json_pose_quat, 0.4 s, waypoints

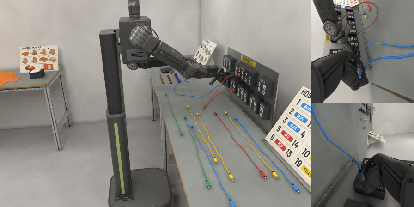R 635 113 92, 66 8 -75, -5 100 7, 3, tips 17 27 91, 15 48 92, 6 38 53, -8 36 47, -19 35 42. L 447 231 126, 59 35 -72, -56 83 -6, 2, tips 14 -27 90, 17 -47 92, 5 -38 53, -9 -36 47, -18 -35 43. Base. Camera 16 -1562 687, 7 92 -38, 99 -10 -5
{"right": {"position": [0.635, 0.113, 0.092], "rotation": [0.354, -0.010, 0.934, 0.039], "gripper": 0.003, "thumb": [0.017, 0.027, 0.091], "index": [0.015, 0.048, 0.092], "middle": [0.006, 0.038, 0.053], "ring": [-0.008, 0.036, 0.047], "little": [-0.019, 0.035, 0.042]}, "left": {"position": [0.447, 0.231, 0.126], "rotation": [0.362, -0.282, 0.884, 0.082], "gripper": 0.002, "thumb": [0.014, -0.027, 0.090], "index": [0.017, -0.047, 0.092], "middle": [0.005, -0.038, 0.053], "ring": [-0.009, -0.036, 0.047], "little": [-0.018, -0.035, 0.043]}, "base": [0.000, 0.000, 0.000]}

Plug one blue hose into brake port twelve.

{"right": {"position": [0.635, 0.112, 0.091], "rotation": [0.353, -0.010, 0.935, 0.038], "gripper": 0.000, "thumb": [0.018, 0.049, 0.077], "index": [0.020, 0.027, 0.077], "middle": [0.005, 0.038, 0.054], "little": [-0.019, 0.036, 0.042]}, "left": {"position": [0.420, 0.228, 0.061], "rotation": [0.360, -0.433, 0.811, 0.156], "gripper": 0.000, "thumb": [0.016, -0.035, 0.087], "index": [0.017, -0.039, 0.087]}}
